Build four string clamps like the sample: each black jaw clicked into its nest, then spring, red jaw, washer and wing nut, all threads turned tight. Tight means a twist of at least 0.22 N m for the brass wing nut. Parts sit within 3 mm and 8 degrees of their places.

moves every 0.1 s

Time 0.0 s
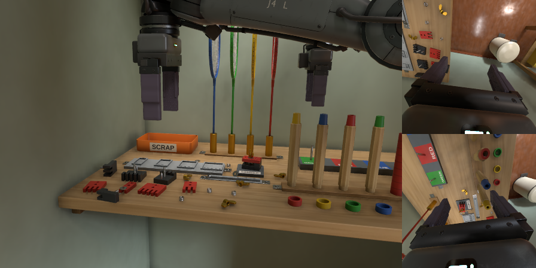C513 R573526445500600500482500402094e588444515 L484524384500600500482500402094e561491341

L500500500500500500472
L502502498
L506504495500499500500
L513509490
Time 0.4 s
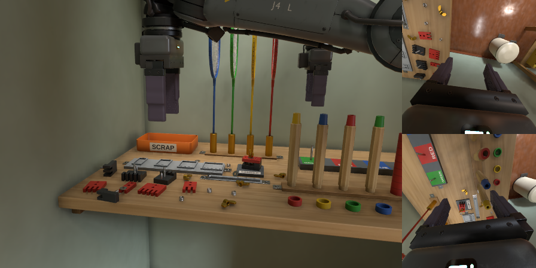C513 R573526445500600500482500402094e588444515 L486525382500600500482500402066e562492340

L520515485500498500500
L526519480500497500500
L530522476500497500500
L532524474500496500500
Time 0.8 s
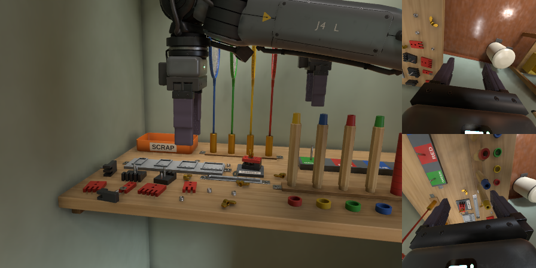C513 R573526445500600500482500402094e588444515 L498534373500600500487500401066e574497333

L533525473500496500500
L533524474500497500500
L533524474499497499500
L530522476500496500500
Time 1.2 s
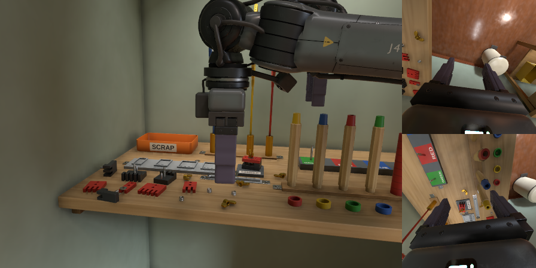C513 R573526445500600500482500402094e588444515 L513545361500600500492500400066e591501323

L526520479500497500500
L520515484500498500500
L512509490
L506505495500499500500
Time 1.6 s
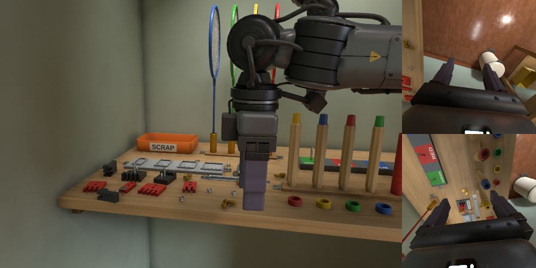C513 R573526445500600500482500402094e588444515 L520551355500600500495500400066e602501317

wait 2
L500500500
hold
B500500499
B502502494
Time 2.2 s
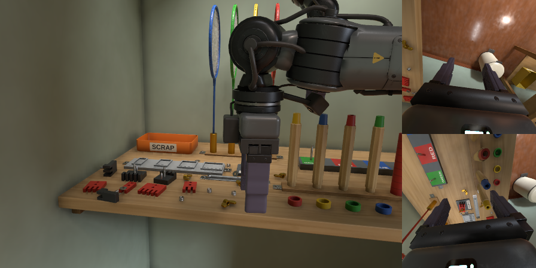C513 R574526445500600500481500402094e588444515 L521551355500600500495500400066e603501317

B504505485
B507508474
B510511464
B513514455
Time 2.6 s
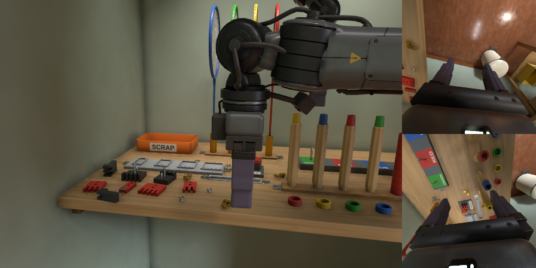C513 R575526446500600500476500403094e594444514 L517551358500600500490500401066e595501316

B515517447
B517519440
B519521434
B520522429
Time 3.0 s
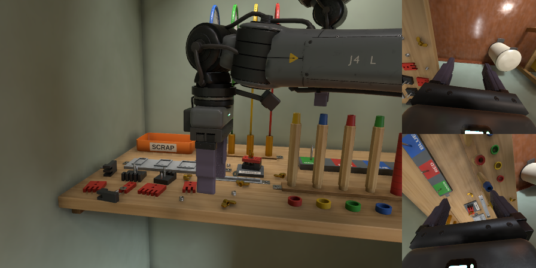C513 R578526446500600500459500409094e610444510 L506551370500600500473500404066e575501314

B521522426
B522523423
B523524422
B522523423
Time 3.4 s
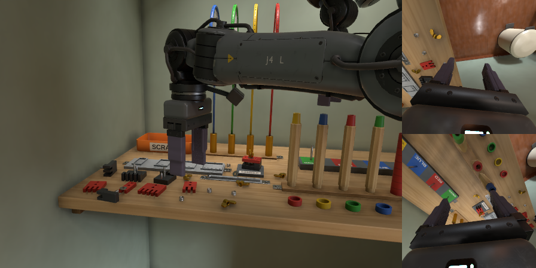C513 R584526446500600500439500421094e630444500 L496551389500600500451500413066e549501319

B521522426
B520522429
B519521433
B518519440
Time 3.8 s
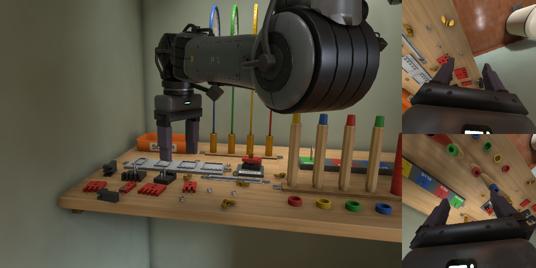C513 R589526444500600500421500438094e645444487 L489551411500600500431500428066e526501328

B516516447
B513514454
B510511463
B507509473
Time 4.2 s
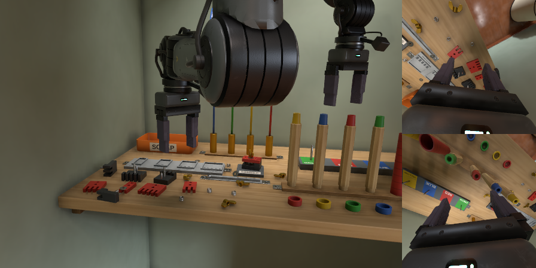C513 R591526443500600500413500451094e653444477 L488551424500600500421500439066e512501337

B504506483
B502502492
hold
B499501498
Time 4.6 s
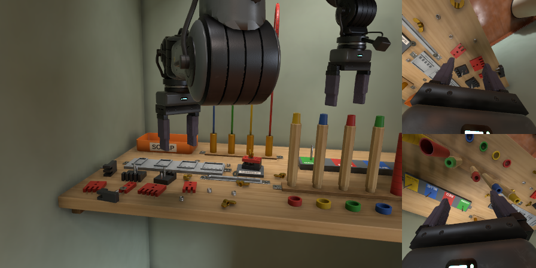C513 R592526442500600500412500453094e655444474 L488551427500600500419500441066e510501339

B499502494
B500503491
B500503489
B499503487
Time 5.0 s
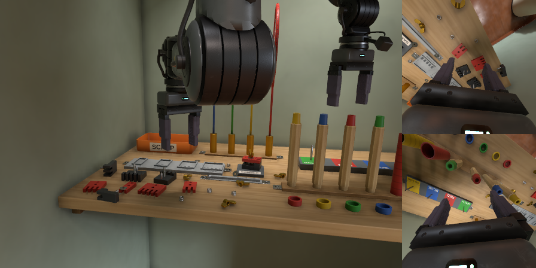C513 R593526441500600500410500456094e657444471 L489551429500600500418500443066e508501340

B499504486
B499505485
B499505484
B499505484
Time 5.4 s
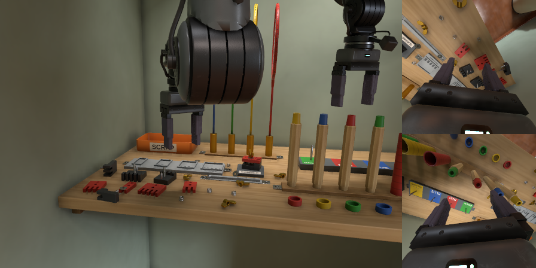C513 R595526438500600500408500460094e660444466 L490551431500600500415500447066e506501341

B499505484
B499504484
B499504485
B499504486
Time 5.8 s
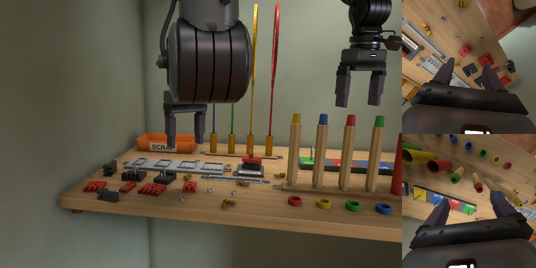C513 R597526436500600500407500464094e664444460 L492551433500600500413500451066e503501343

B499503488
B500503490
B500502493
B500502495
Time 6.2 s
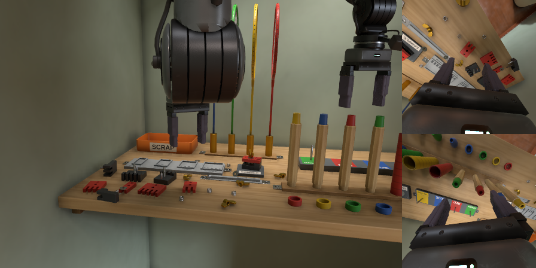C513 R598526434500600500406500467094e665444456 L493551435500600500411500454066e501501344

hold
hold
hold
hold
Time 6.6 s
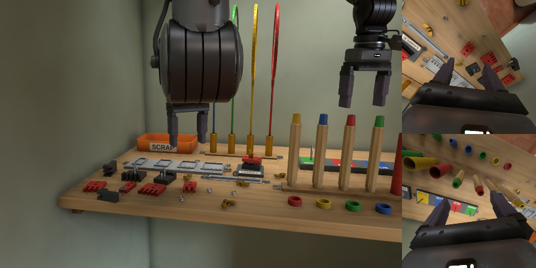C513 R598526433500600500405500468094e665444455 L493551435500600500411500455066e501501345

hold
hold
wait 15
B497507494
B492519483
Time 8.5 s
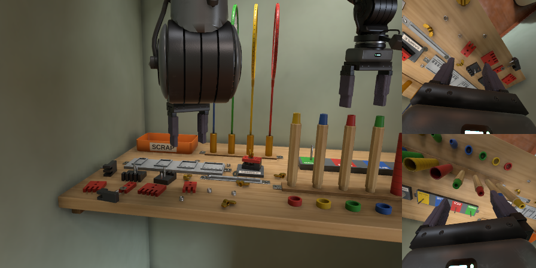C513 R598526432500600500405500469094e665444454 L493551435500600501410501456066e500501344

B486532472
B482543463
B479550457
B478554454
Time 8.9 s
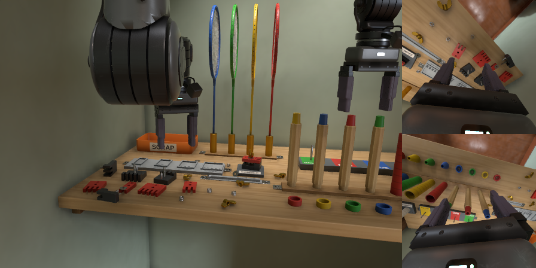C513 R589526413500600500402500480094e660444430 L485551428500600500406500467066e484501338

B478554454
B480550457
B479533462
B481513471
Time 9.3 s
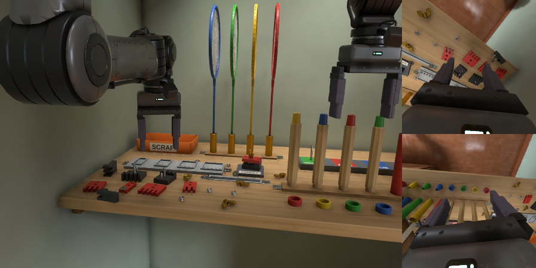C513 R579527394499600500400499493094e651444400 L477551422499600500402500479066e464501333

B487502483
B495499494
hold
hold
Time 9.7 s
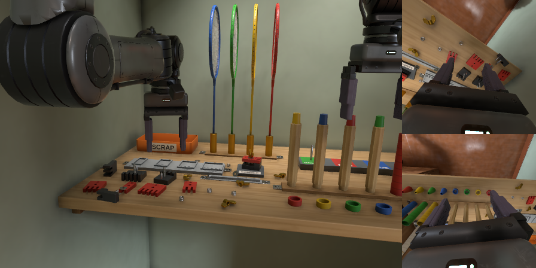C513 R582526391500600500400500495094e653444393 L481551421500600501402500481066e464501332

hold
hold
hold
hold
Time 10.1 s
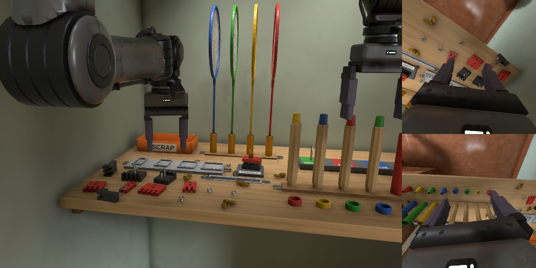C513 R582526391500600500400500495094e653444393 L481551421500600500402500481066e464501332

hold
hold
R499500501
R496500503501499501500
